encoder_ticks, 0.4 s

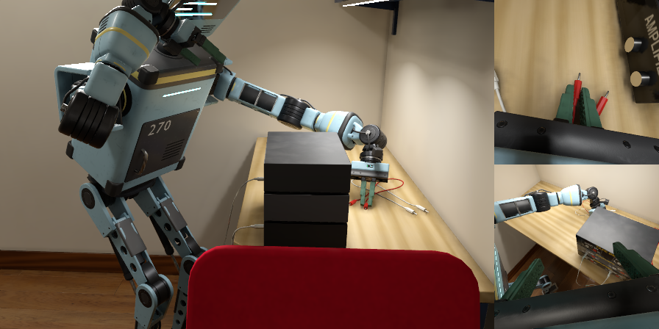R joints 116 42 -29 130 -74 90 20, 353 -106 447, 32 70 -63, 94 -33 12, 110. L joints 93 24 -59 42 -85 70 -70, 694 203 16, 16 -58 -80, -96 -26 0, 11. Torso joints 390. Base. Camera 1082 -1023 551, -53 79 -32, 83 55 -1
3366,2522,1715,3532,1201,3070,2280,110,3104,2324,1379,2526,1079,2844,1253,11,390,0,0,2048

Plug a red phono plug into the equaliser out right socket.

3366,2522,1715,3532,1201,3070,2280,110,3105,2335,1379,2546,1078,2848,1266,0,390,0,0,2048
